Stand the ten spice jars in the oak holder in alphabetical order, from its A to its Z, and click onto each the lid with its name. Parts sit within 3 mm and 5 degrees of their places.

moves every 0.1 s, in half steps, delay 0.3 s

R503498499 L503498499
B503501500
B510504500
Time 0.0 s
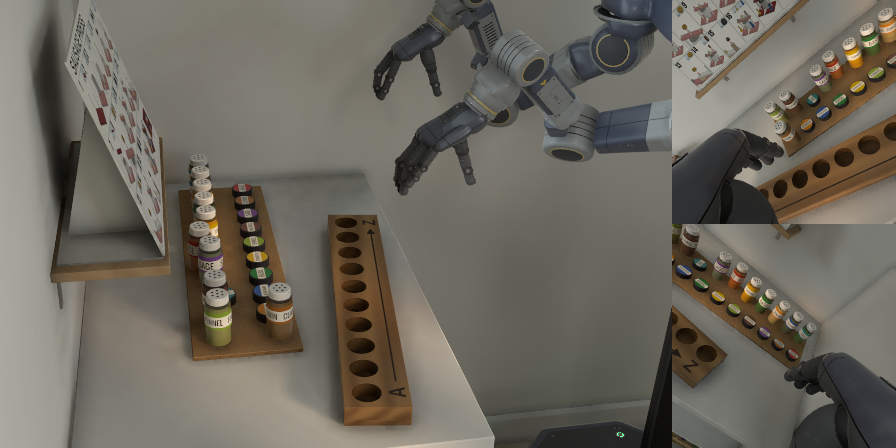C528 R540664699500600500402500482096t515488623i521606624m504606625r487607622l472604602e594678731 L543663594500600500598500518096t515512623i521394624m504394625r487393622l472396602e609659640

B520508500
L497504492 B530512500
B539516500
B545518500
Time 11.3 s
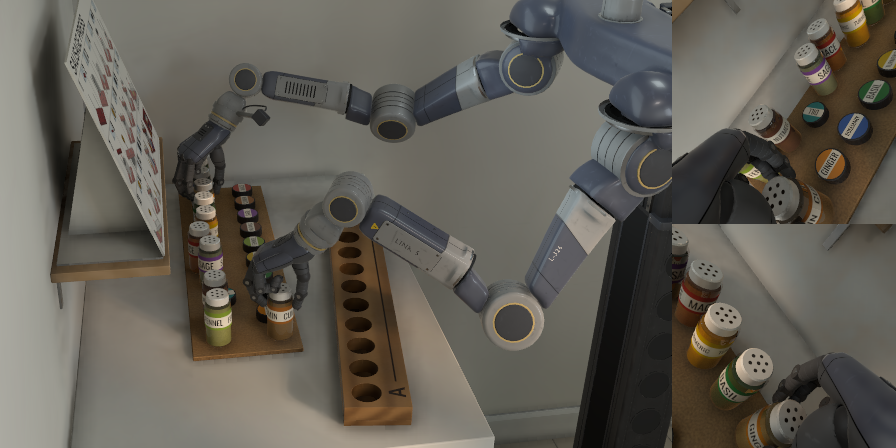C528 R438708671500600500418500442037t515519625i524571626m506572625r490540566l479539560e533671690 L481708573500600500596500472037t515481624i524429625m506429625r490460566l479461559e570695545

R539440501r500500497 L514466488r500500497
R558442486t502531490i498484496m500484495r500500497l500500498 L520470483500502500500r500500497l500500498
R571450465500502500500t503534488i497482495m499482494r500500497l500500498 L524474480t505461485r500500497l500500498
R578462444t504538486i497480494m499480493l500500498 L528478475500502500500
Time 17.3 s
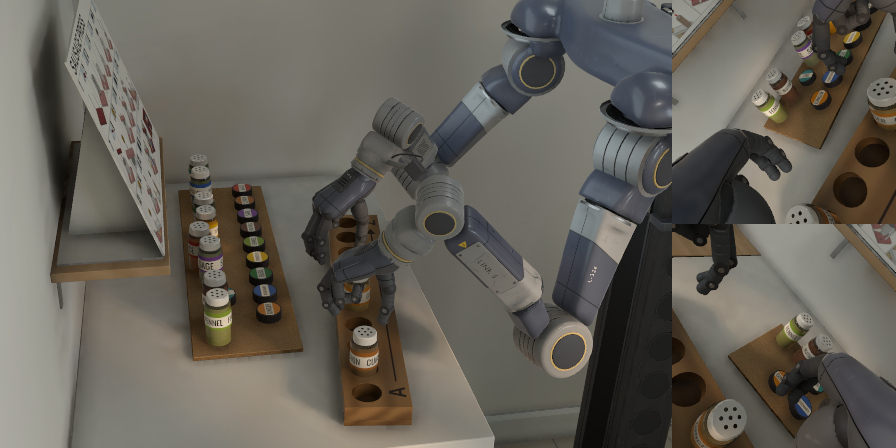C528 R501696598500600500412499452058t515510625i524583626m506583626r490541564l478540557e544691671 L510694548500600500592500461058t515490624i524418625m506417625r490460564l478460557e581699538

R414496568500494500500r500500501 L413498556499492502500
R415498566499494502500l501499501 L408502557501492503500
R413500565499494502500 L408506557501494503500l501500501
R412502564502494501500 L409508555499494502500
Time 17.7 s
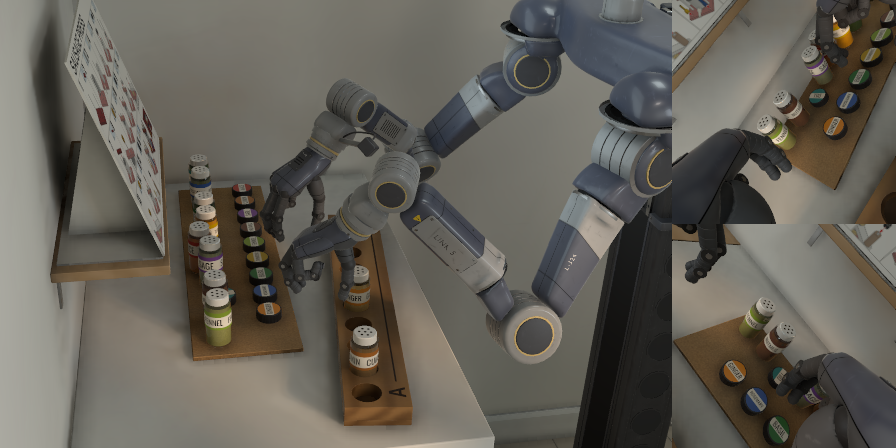C528 R482694613500600500415500448058t515510625i524583626m506583626r490540565l479540559e541687679 L492691560501600500594499465057t515489624i524417625m507417625r490460566l478461559e568692539

R414502563502496501500 L411508551499494502500
R418502561499496502500 L417510547
R424502555 L428510541501496503500
R436502549499498502500 L438508534
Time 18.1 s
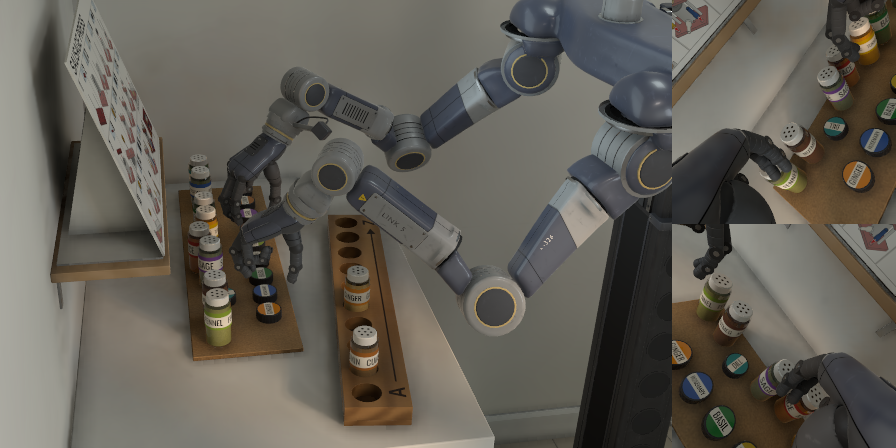C528 R462695628500600500417501444058t515510625i524583626m506583626r490540566l479539560e537681683 L472693572501600500595499469057t515489624i524417625m507417625r490460566l479461560e556683545

R453502534 L452506525
R468500523 L470506515
R485500509502500501500 L487502505
R497498501
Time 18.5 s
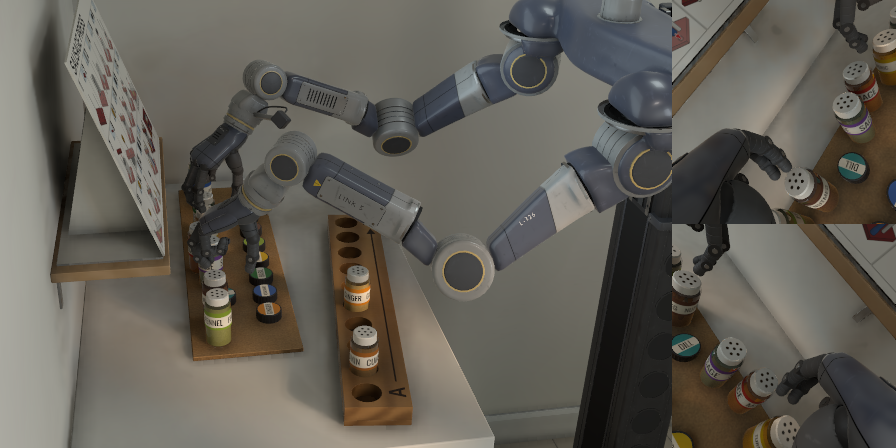C528 R446696640500600499418500442058t515510625i524583626m506583626r490540566l479539560e532674683 L456695581501600500596499471057t515489624i524417625m507417625r490460566l479461560e548674552

hold
L503500499
hold
hold
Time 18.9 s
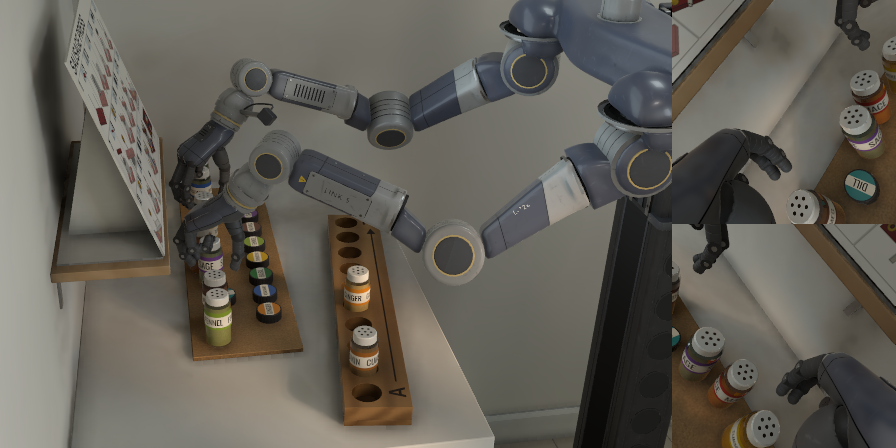C528 R443696642500600500418500442058t515510625i524583626m506583626r490540566l479539560e531672683 L453696583500600500596500471057t515489624i524417625m507417625r490460566l479461560e547672553

hold
L503498497
R503498497 L504498495
hold
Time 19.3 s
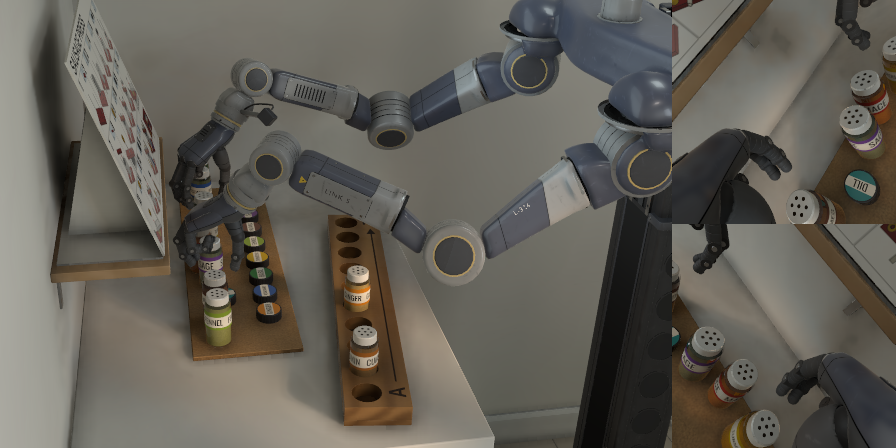C528 R443696642500600500418500442058t515510625i524583626m506583626r490540566l479539560e531672683 L453696583500600500596500472057t515489624i524417625m507417625r490460566l479461560e547673553

R503498497
hold
hold
R504516500t500505500i500495500m500495500 L504518500t500495500i500505500m500505500
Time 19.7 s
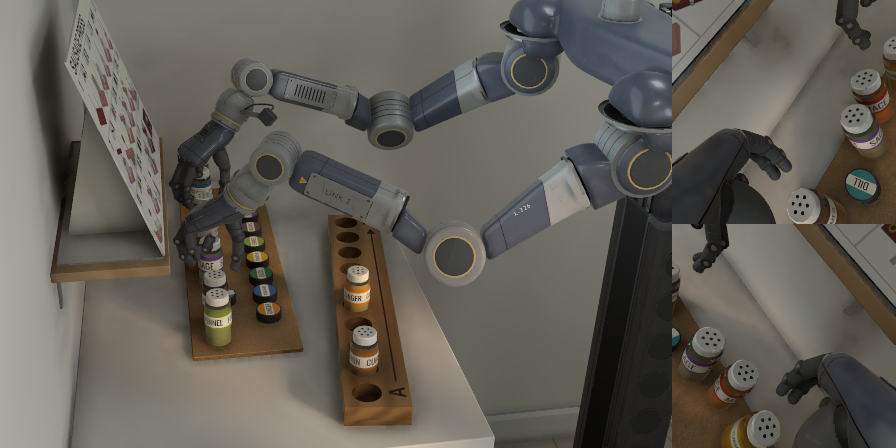C528 R443696642500600500418500442058t515510625i524583626m506583626r490540566l479539560e531672683 L453696583500600500596500472057t515489624i524417625m507417625r490460566l479461560e547673553

R505536498e507510503 L505538498
R505546498i500495500m500494500 L503548497t500495500i500505500m500505500
R503544499t500504500i500495500m500494500 L501544498t500496500i500505500m500505500
R503534499t500504500i500494500m500494500 L503532499t500496500i500505500m500505500
R503518499t500504500i500494500m500494500 L504520500t500496500i500505500m500505500
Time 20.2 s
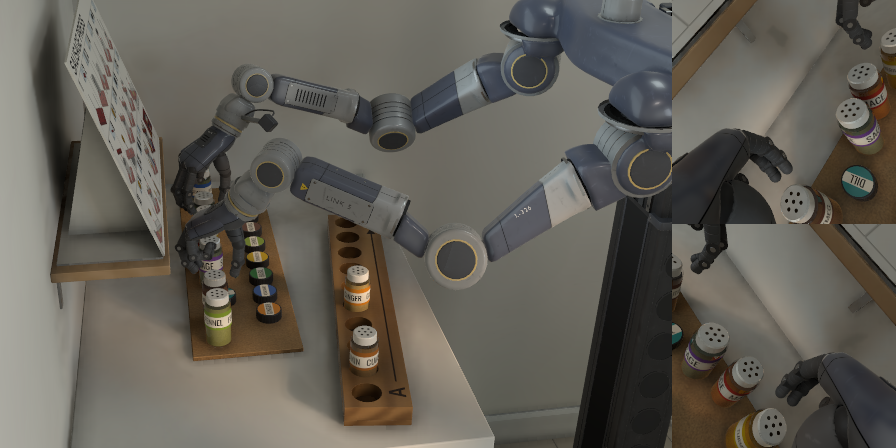C528 R443701641500600500418500442050t515514625i524579626m506579626r490540566l479539560e532675683 L453701583500600500596500472049t515485624i524422625m507422625r490460566l479461560e549675553

R503508499t500504500i500494500m500494500 L504508500500498500500t500496500i500505500m500505500
Rt500501500i500494500m500499500 Lt500501500i500505500m500502500
Rt500507499i500496499m500496499 Lt500493499i500503499m500504499
R504498500t502523494i499490497m500489496r500500498l500501498 L501496498t502476494i499510497m499510496r500500498l500500498
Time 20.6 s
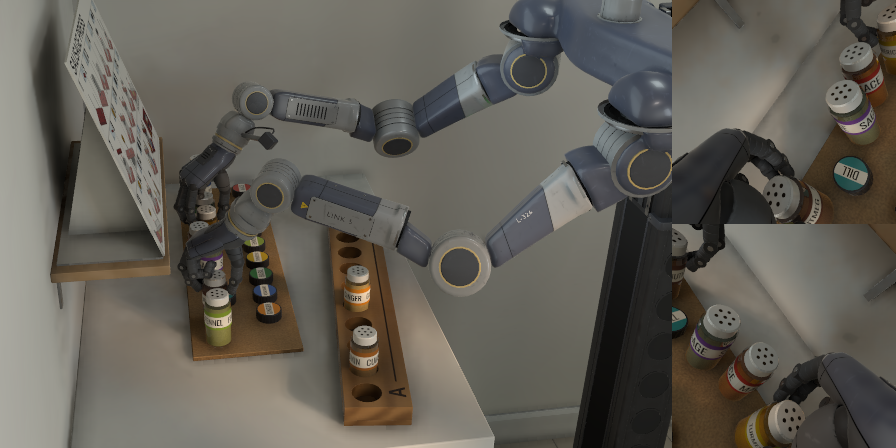C528 R443708641500600500418500442039t515518625i524572626m506572626r490540566l479539560e534677683 L453708583500600500596500472039t515481624i524427625m507427626r490460566l479461560e550677553

R503484499t504537488i498483495m500482493r500500497l501500497 L501484498t504462487i498516495m499516493r500500497
R506468501t504541485i497480494m499480492l501500497 L506468501t504460485i498519495m499518493l501500497
R527460507i497478493m499478491r500500497l501500497 L525462513t504460485i497520494m500520493r500500497
R554464516t504540485r500500497 L546464524500502500500r500500497l501500498
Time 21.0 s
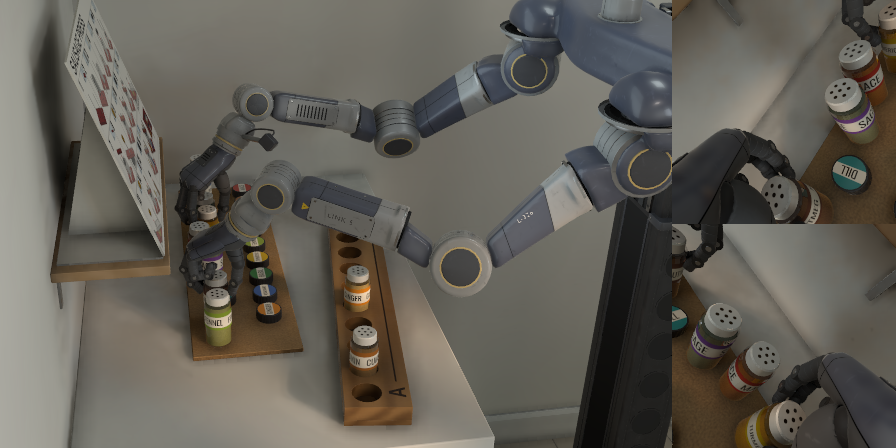C528 R443708641500600500418500442036t515520624i524570625m506571626r490540565l479539559e534676683 L453708582500600500596500472036t515480624i524429625m506429625r490460565l479460559e550677553

R579470525500502500500m500479491l500500498 L567470537500504500500i497521494l500500498
R592474528500504500500t504541484r500500497l500500498 L578474546500504500500m499520492r500500497l500500498e525530498
R601478532500506500500 L588480553500506500500
R606482532501506498500r500501497l500501498 L593482557501506498500r500499497l500499498
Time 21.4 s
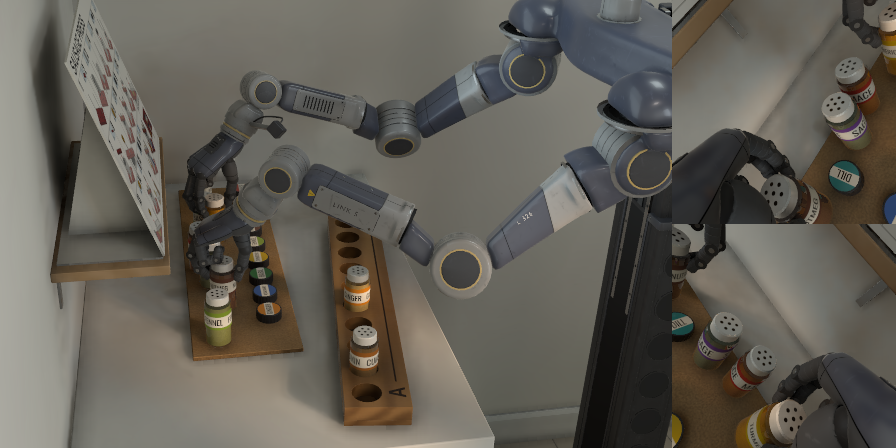C528 R450700644499600500418500443034t515520624i524570625m506570625r490540561l479539555e539681688 L460700586500600500596500471035t515479624i524429625m507429625r490460561l479460556e553681553

R608486533501506498500e560540521 L595486558501508498500
R608488533501508498500 L595488558500510500500
R607490535499508497500r500501498l500501499 L595492558499508497500r499499498l500499498
R605492534499508497500 L593492557499506497500
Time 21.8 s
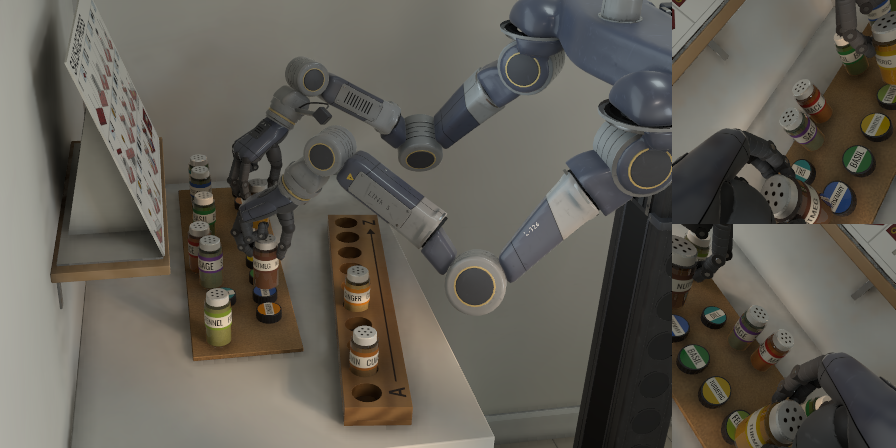C528 R472696651499600500416499446034t515520624i525570625m506570625r490540558l479540553e553691693 L479696598500600500595500467035t515479624i524429625m506429625r491459558l479460553e559688554

R598494531501506498500 L586494552500506500500
R589494527501504498500r500501499l500501499 L577494544501506498500r500498499
R569496521 L558496533501504498500
R548498514 L538498523
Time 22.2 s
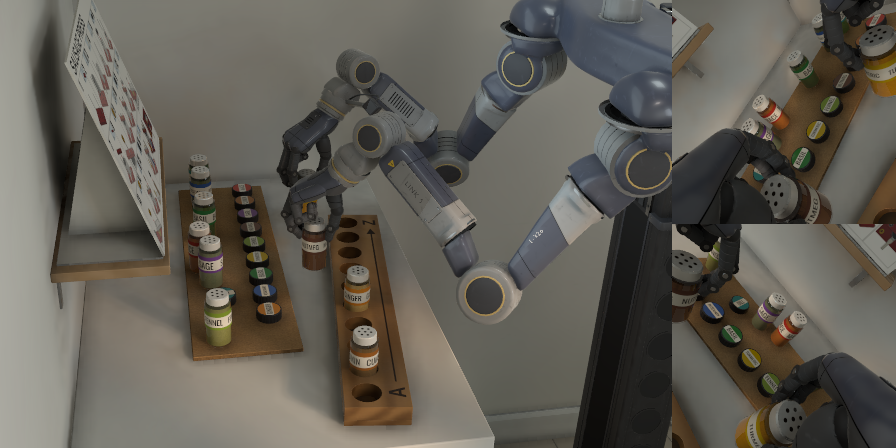C528 R495694658499600500412499452034t515520624i525570625m506570625r490542556l478541552e568700692 L499694610500600500593500462035t515479624i524429625m506429625r490458556l478459551e565694558

R525498507 L521498511
hold
R503498499
hold
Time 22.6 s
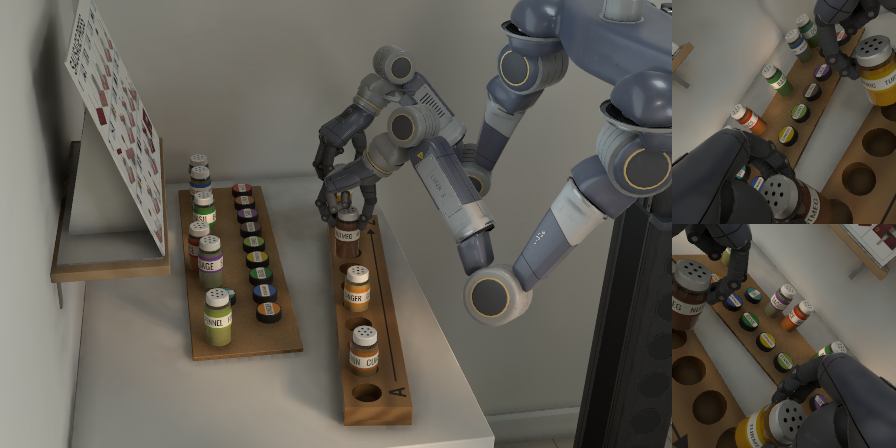C528 R508694662500600500412499453034t515520624i525570625m506570625r490542556l478542551e575703689 L510694617500600500592500460035t515479624i524429625m506429625r490457556l478459551e567695560

R503502497 L503502497
R506514496503500499500 L507514499
R508526497 L509526499
R508532497 L507532499
